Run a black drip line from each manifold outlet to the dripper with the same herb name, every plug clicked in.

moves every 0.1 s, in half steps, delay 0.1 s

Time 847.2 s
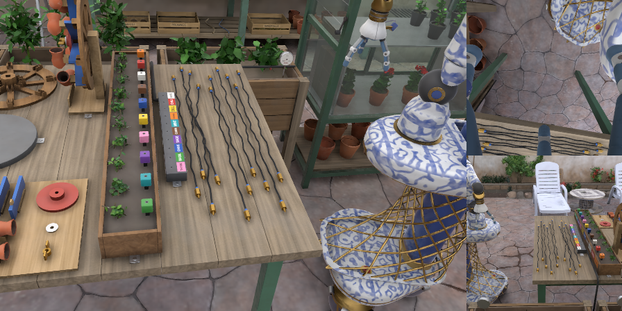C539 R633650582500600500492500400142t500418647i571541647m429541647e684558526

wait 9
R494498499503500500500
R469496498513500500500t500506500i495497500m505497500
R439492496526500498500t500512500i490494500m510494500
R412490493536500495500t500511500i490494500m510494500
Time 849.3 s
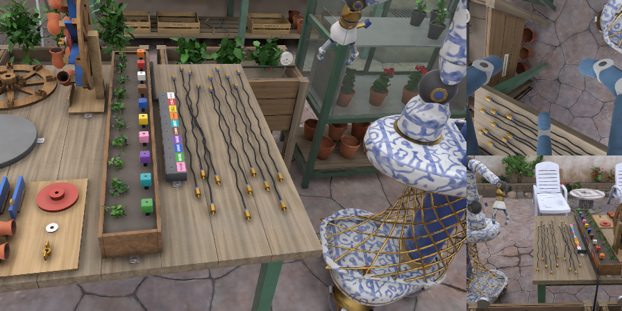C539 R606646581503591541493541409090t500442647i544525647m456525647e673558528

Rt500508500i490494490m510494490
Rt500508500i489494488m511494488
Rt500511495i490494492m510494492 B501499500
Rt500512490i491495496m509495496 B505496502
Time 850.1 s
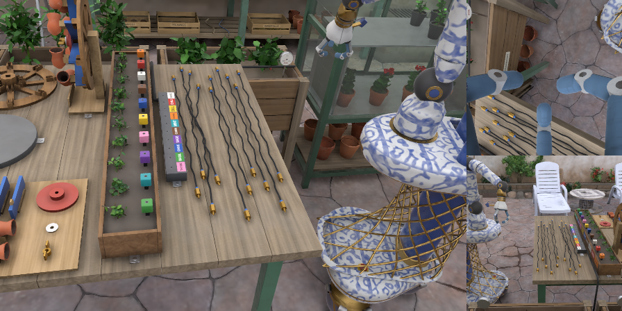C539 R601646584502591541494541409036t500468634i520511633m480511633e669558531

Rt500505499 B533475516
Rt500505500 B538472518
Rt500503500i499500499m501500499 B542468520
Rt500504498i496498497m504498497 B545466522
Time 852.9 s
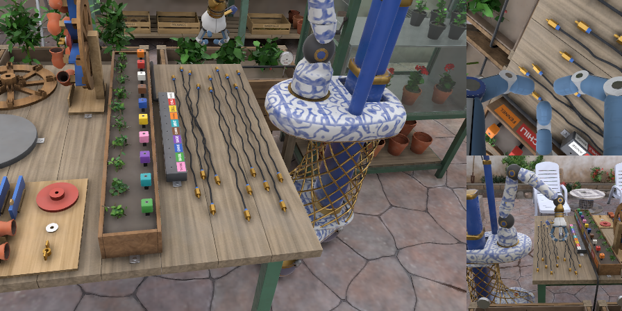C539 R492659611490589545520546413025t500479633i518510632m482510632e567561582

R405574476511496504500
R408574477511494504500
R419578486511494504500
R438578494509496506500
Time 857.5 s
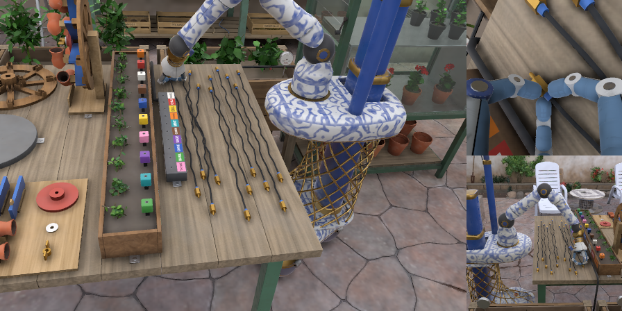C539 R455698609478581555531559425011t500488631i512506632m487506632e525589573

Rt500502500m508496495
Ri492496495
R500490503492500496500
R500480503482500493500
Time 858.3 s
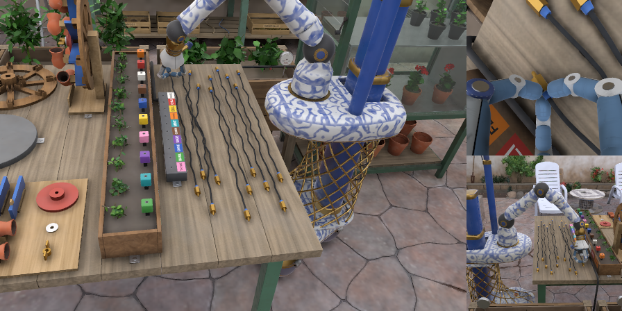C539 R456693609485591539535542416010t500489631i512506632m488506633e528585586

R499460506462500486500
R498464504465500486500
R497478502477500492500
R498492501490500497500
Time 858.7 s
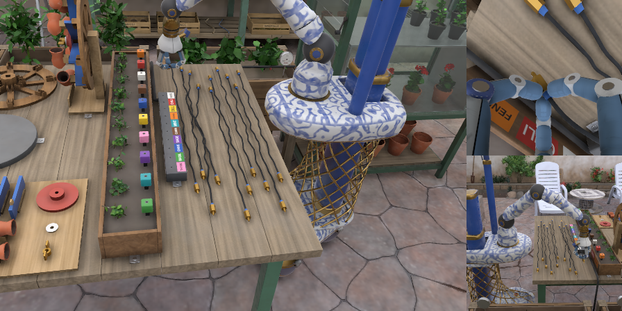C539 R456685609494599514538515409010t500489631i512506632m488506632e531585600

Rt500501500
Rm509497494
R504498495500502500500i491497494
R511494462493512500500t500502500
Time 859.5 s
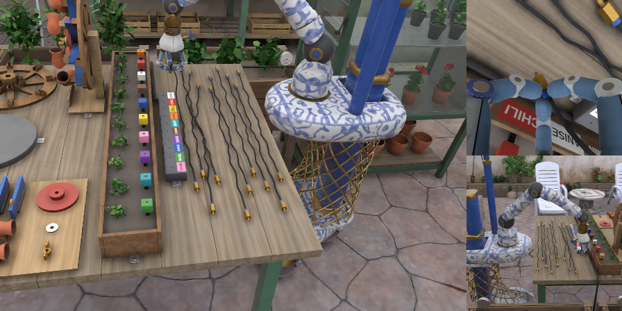C539 R459682595495600503522504403009t500488632i512506632m488506632e534581597

R532480386478536504500t500505497i493496496m507497496
R531480384478538504500
R531480384478538504500
R532482386478536504500i492496495m508497495
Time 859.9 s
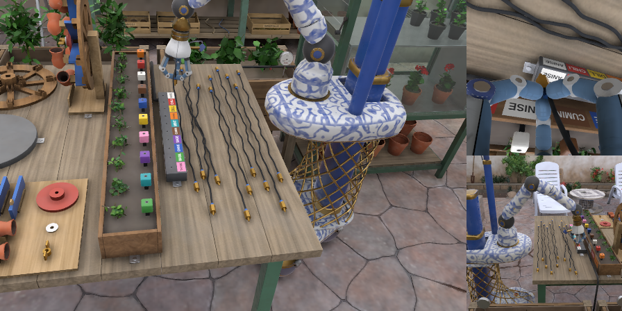C539 R467677569490599489494489401007t500490631i510505631m489505631e541574590

R532482386478536504500
R529480386478536504500
R529482386478536504500
R525486386478536504500
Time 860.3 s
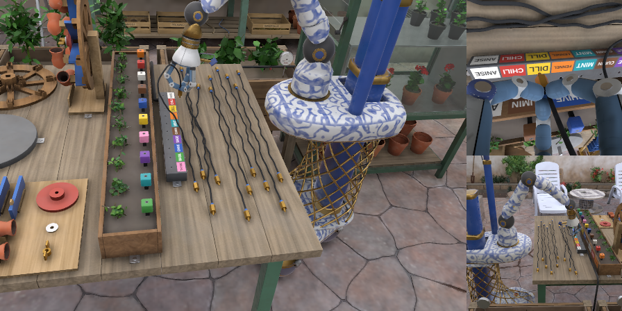C539 R474673544482596478468473409005t500491630i510505632m490504631e548569582

R517492392480534503500
R496510408481528502500
R476526428484524502500
R466534448488516501500
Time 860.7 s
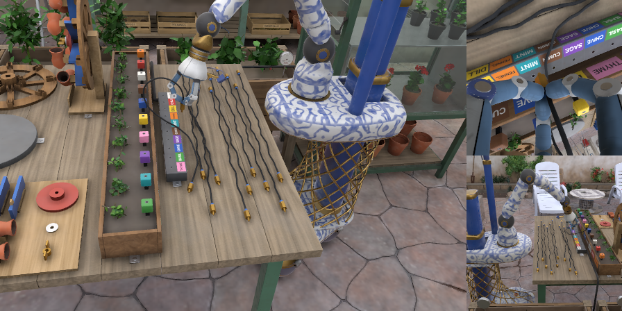C539 R477672520474592470447460425005t500491630i510505632m490504631e550568574

R468532467490510500500
R479520486
R493506498498502501500
hold
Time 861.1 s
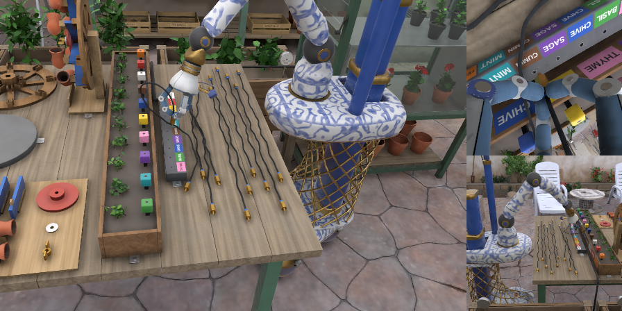C539 R471679512471589466441455433005t500491630i510505632m490504631e543573569

hold
hold
hold
R490506500505508494500
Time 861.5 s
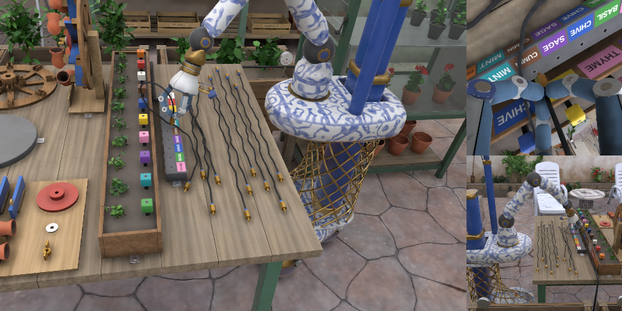C539 R471679512470589466441455433005t500491630i510505632m490504631e543573569

R482514499510516490500
R478518497512518489500
R480516497512516489500
R489510498507510492500
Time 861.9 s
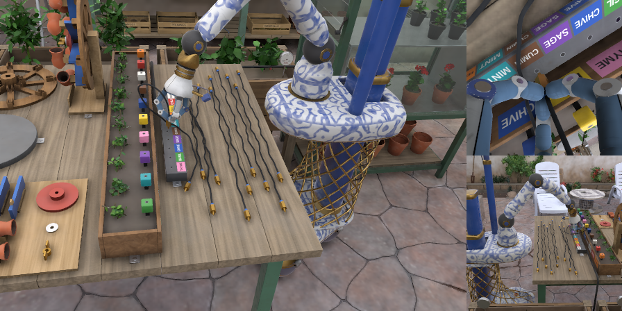C539 R467682511474593475431464438005t500491630i510505632m490504631e541576563

hold
hold
hold
hold
hold
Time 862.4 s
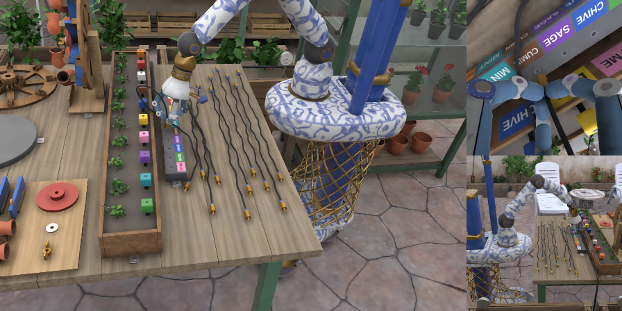C539 R466683511475594478428467439005t500491630i510505632m490504631e540578560

R501502502
R501506502
R500506500
R500506500
R500506500
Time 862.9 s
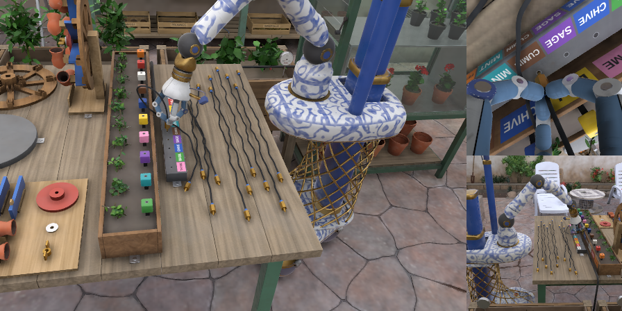C539 R467684511475594478428467439005t500491630i510505632m490504631e539578560

R500506500
R500506500
R500506500
R500508500
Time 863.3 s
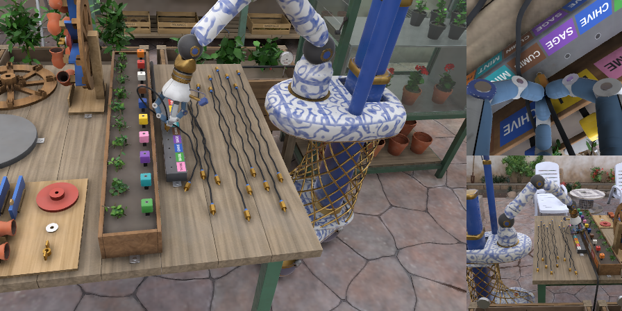C539 R466685511475594478428467439005t500491630i510505632m490505631e539579559

R500500500
hold
R500498500
hold
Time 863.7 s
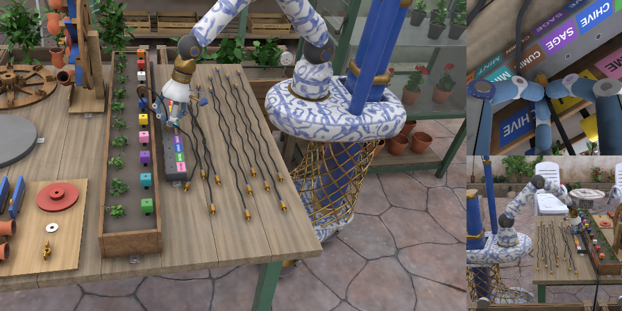C539 R466685511475594478428467439005t500491630i510505632m490504631e539579559

hold
hold
R501506502t500505497i489495492m511495493
R501512502t500513491i480490482m520490483
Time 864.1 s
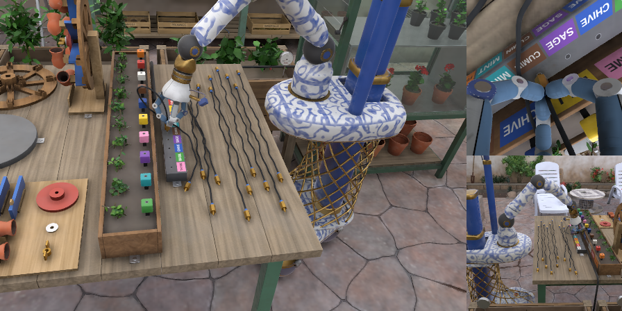C539 R466685511475594478428467439005t500491630i510505632m490505631e539579559

R500518500t500519483i472485469m527485470
R500520500t500520483i471484468m528485469
R500524500m529484468
R500528500
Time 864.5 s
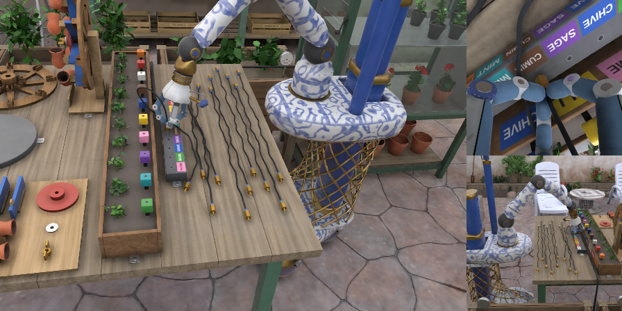C539 R467686511475594477428466439005t500492630i510506632m490506631e538579559

R500522500i471483467
hold
hold
R500510500t500517486i473484472m527485472
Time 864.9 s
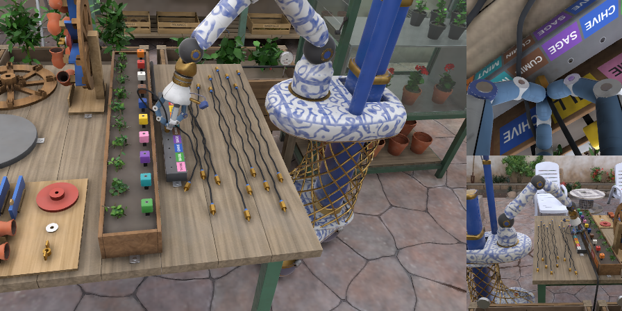C539 R467687511474594477428466439005t500493629i511506632m490506631e538580559

R500500500t500506494i485491486m515492486
R500494500t500492502i501501498m499501498
R501490502t500486504i508505501m492505501
R506484505t500485504i509506501m491507501
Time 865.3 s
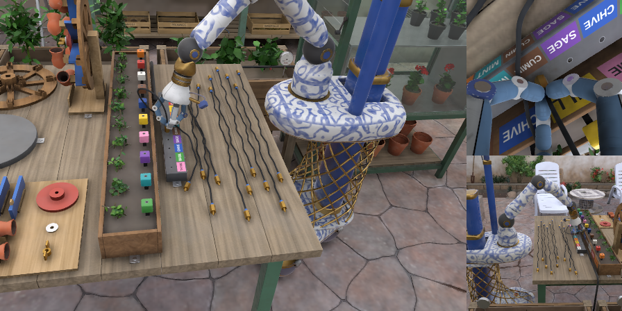C539 R466687511475594478428467439007t500489630i511505631m489505630e538580559

R510484507t500493501i508505502m492505502
R514482512i503502501m497502501
R519474516
R527466522i499500500
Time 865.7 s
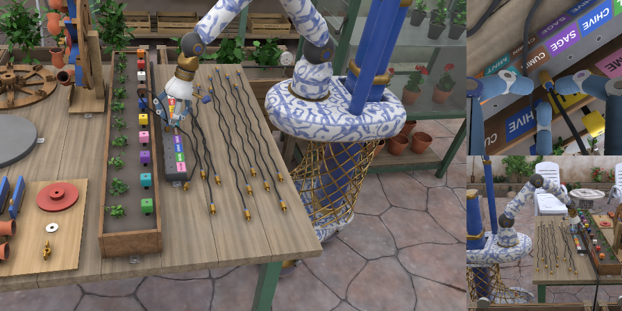C539 R469683513475594478428467439028t500478632i519511633m481511632e541577561

R530458527m501500500
R536452535500500497500
R539452548
R526468578500498493500
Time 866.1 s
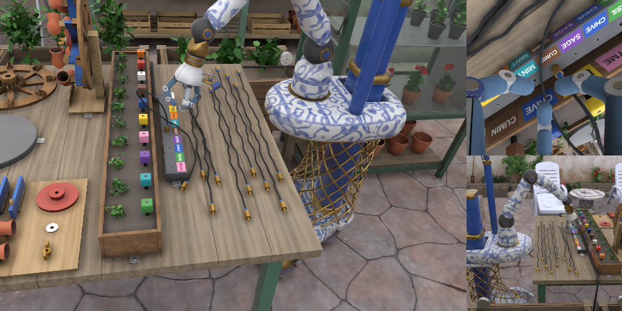C539 R476673520476594478428467439027t500479632i518511633m482511633e549570566

R508486604498498491500
R493502618500498490500
R487510622500498490500
R482512623500498490500
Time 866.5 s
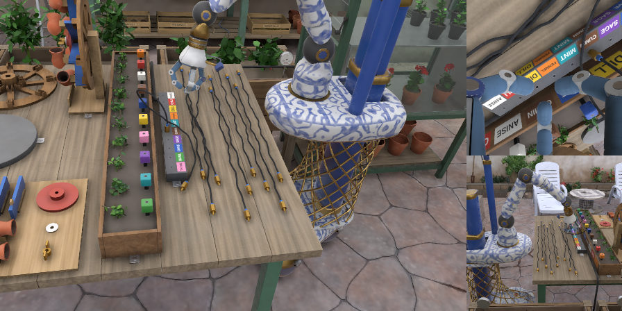C539 R478671543481595477427471438027t500479632i518511633m482511632e554566576

R482512623500498493500
R484512622500498493500
R484512622501498492500
R486514621500498490500
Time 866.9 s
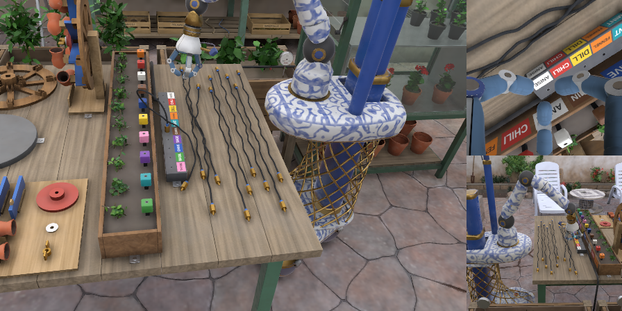C539 R474673570488596476427475437027t500479632i518511633m482511632e550568587

R486512621500498490500
R484512622500500493500
R484512622500498493500
R484512622501498492500
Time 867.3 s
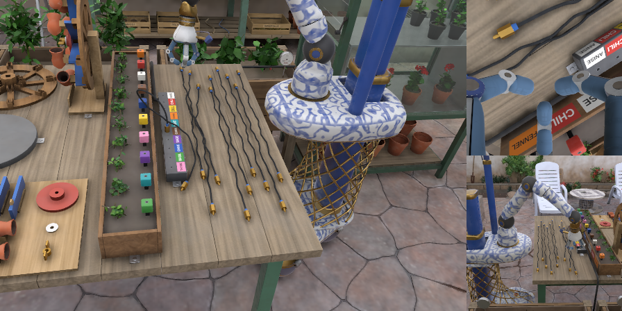C539 R470676597494597475426479436027t500479632i518511633m482511632e543574597

R486512621501498492500
R486512621500498493500
R486516618500498493500
R487530600500498493500
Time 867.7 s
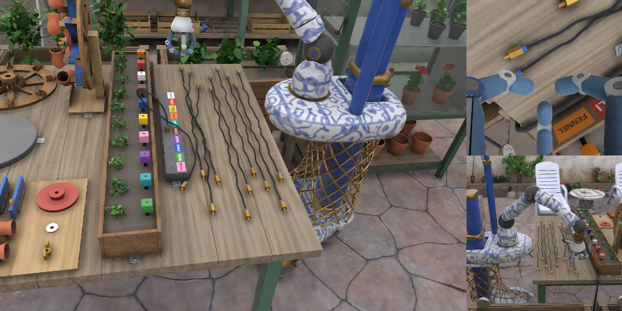C539 R466678624501597474426483435027t500479632i518511633m482511632e535584610

R492544573501498492500
R497550530501500494500
R501546492500500497500
R502528483
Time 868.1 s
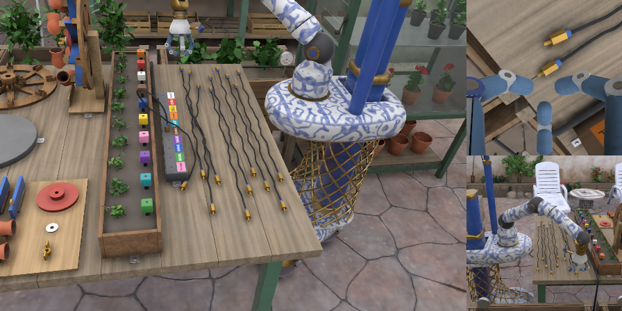C539 R465688636507596473426487434027t500479632i518511633m482511632e528598618

hold
hold
hold
R502508486500502500500
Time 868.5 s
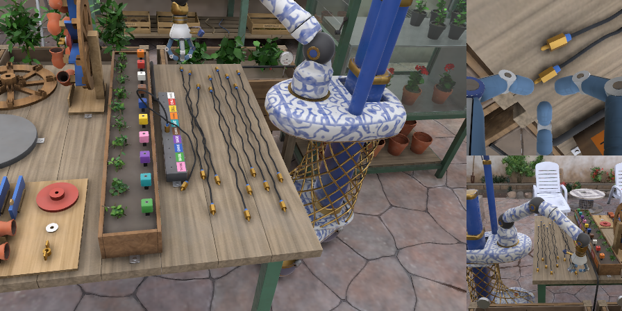C539 R465690634507596474426487434027t500479632i518511633m482511632e528598618

R504516472500504503500
R504520469
R505522476500502500500
R500524487
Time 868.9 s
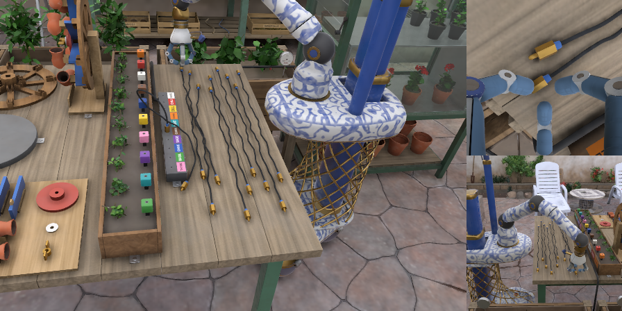C539 R466694629505596473425487436027t500479632i518511633m482511632e528596616

R499522496
R502512499
hold
hold
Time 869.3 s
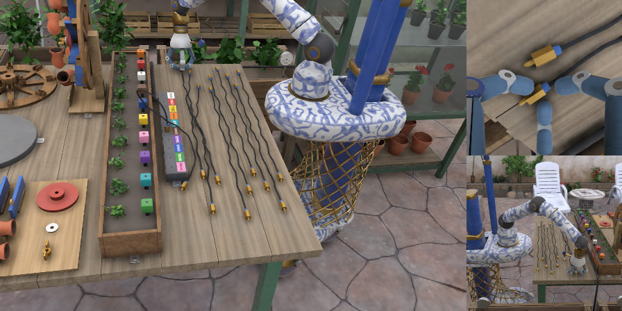C539 R466698628506596473424487436027t500479632i518511633m482511632e527598616

hold
Rt500502500i498498500m502498500
Rt500505500i496497500m504497500
Ri496497500
Rt500504500i496498500m504498500
Rt500503500i496498500m504498500
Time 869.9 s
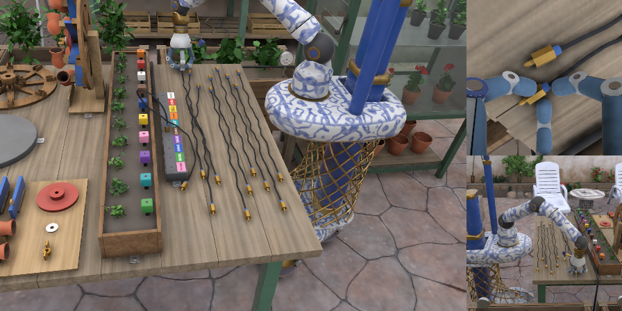C539 R466698628506596474424487436019t500483632i515509633m485509633e527597616

Rt500504500i496498500m504498500
Rt500499500i496497500m500500499
R500502500i496497500m500500499
Ri495497500
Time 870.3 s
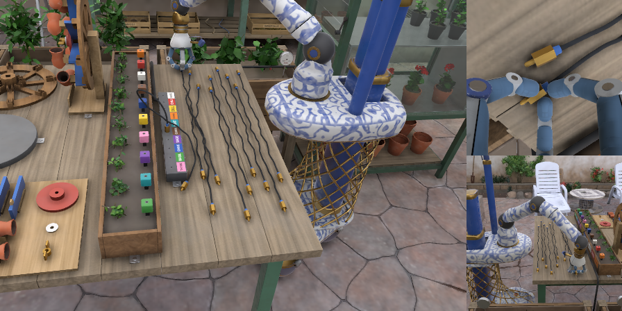C539 R466697628506596474424487436013t500485633i511506633m487508633e527597616

Ri495498500
Ri497499499
Rt500504499i497498497m504497498
Rt500507497i494497495m507495496
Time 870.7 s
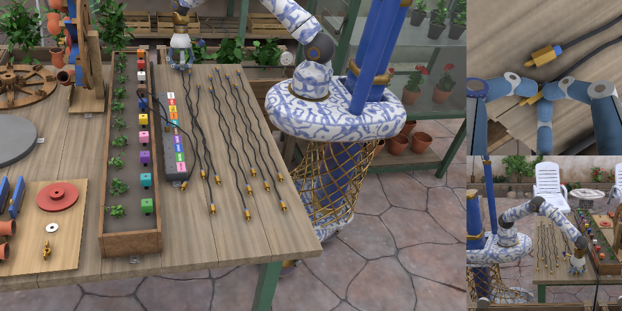C539 R466698628506596474424487436010t500483632i505503632m487508632e527597616

Ri494496495m508494495
Rm507494495
Rt500506497i495497496m506493496
Rt500502500i500501501m501496500
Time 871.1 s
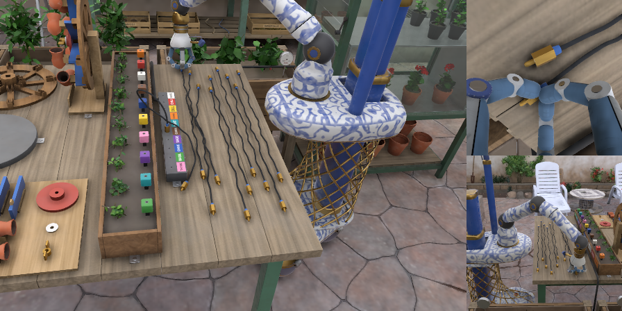C539 R466697628505596474424487436002t500487631i502500629m491508631e527597616

Rt500502500m501497500
Ri499500500
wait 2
R489490508500496500500m502497499
R476478515500492500500
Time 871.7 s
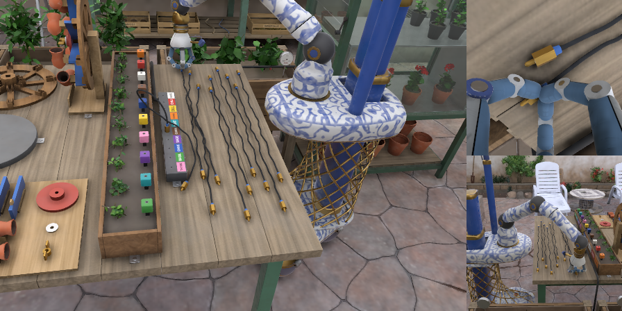C539 R466697628505596474424487436001t500487631i503501630m492507630e527597616

R458484511498484501500t500503499i497499499m503497498
R446498501497476500500t500504498i496499498m504497497
R457508500499480498500t500504501i501501503m502498502
R482508499t500504501i501501502
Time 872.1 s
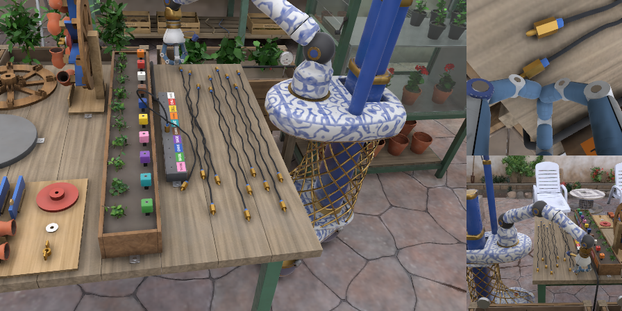C539 R458694630509596474433486428000t500488632i502501630m491506631e522606617

Rt500505500m503497500
Rt500506499m506497499
R502498499503496500500t500503499m503498499
R506492498514484499500t500498499i504502500m499501499
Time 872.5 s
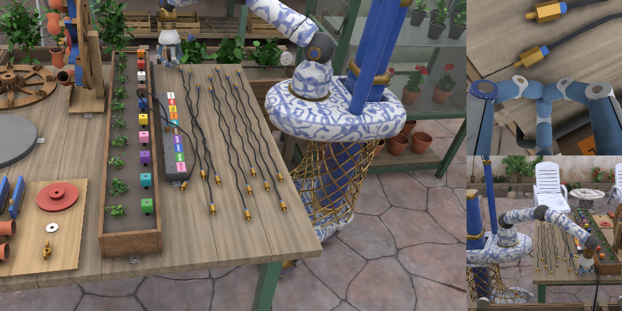C539 R455695630510596474435486425000t500491634i504503633m492505634e520610617

R511488494526472501500t500491499i510505500m493504498
R514486489534462502500t500488499i513507499m490506498
R519484488538456501500t500491499
R519486488543454500500i506503500
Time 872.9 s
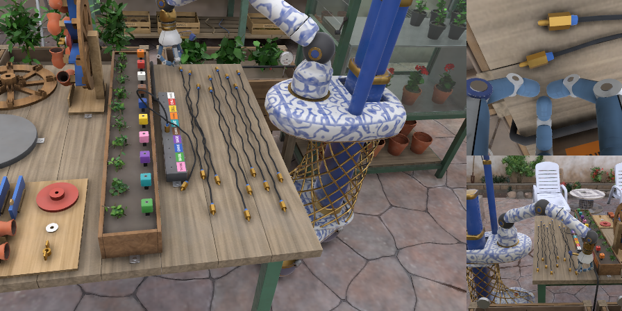C539 R458694629512599492451499413015t500483633i512507633m487508633e521602609

R519490488543456500500
R519494488541456502500
R520498490541454502500
R522504489543454500500
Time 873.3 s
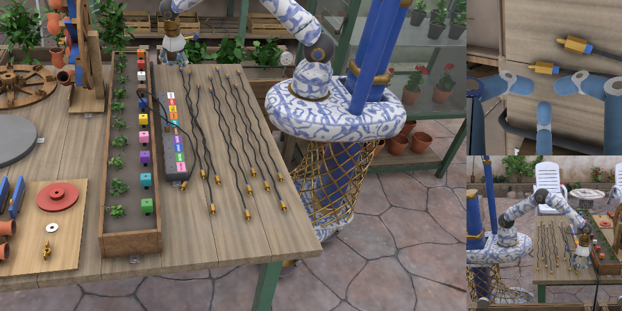C539 R462692628507596527483527405026t500479632i518510632m482510632e525590595

R520506490541456502500
R516506491534464502500
R512504493526474501500
R508502497514486499500
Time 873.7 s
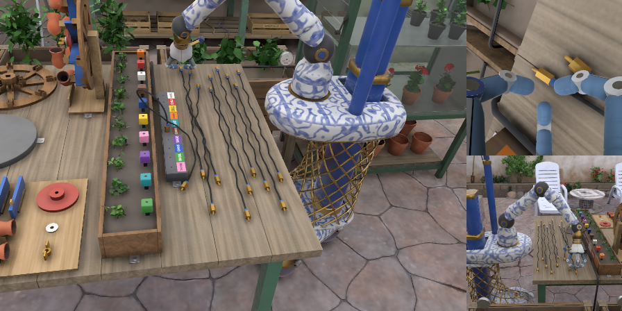C539 R465692627492584553511554416026t500479632i518510632m482510632e528584580

hold
hold
hold
R498504511485498496500
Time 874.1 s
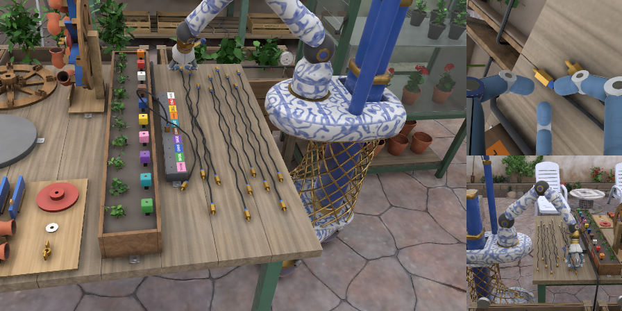C539 R466693627489581558516559421026t500479632i518510632m482510632e529584576

R497508522468496494500
R495508534457496492500
R492508533453494490500
R490514527460494493500
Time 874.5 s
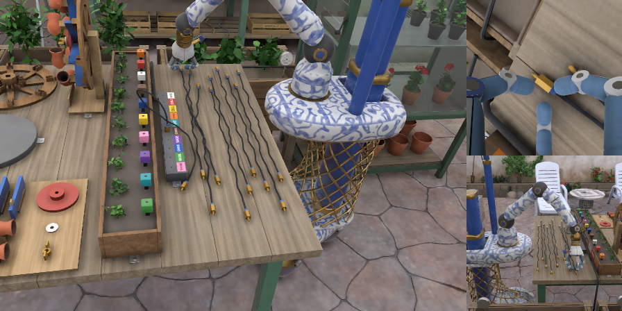C539 R466694630492591541520542411026t500479632i518510632m482511632e530584590

R488520517472494496500
R476514501487488500500
R463504490496482501500
R458500487500480500500
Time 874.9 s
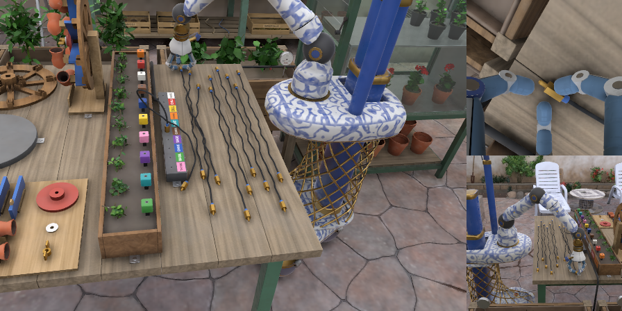C539 R462698633494598521528521406026t500479632i518510632m482511632e529588605

R456500485500480500500
R456500485500478500500
R462498486504480502500
R487496480522488513500
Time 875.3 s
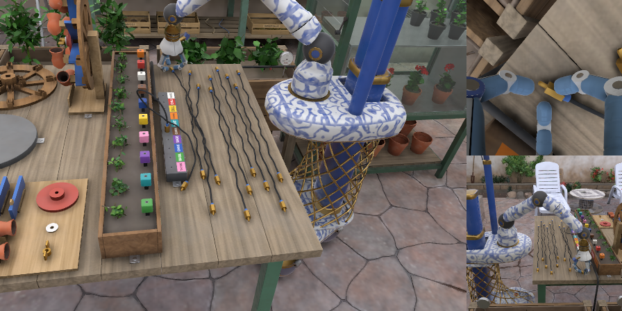C539 R453698630492598519542521412026t500479632i518510632m482511632e526593606

R514492475542496523500
R527490472549498526500
R525490476542500523500
R514492485526500515500
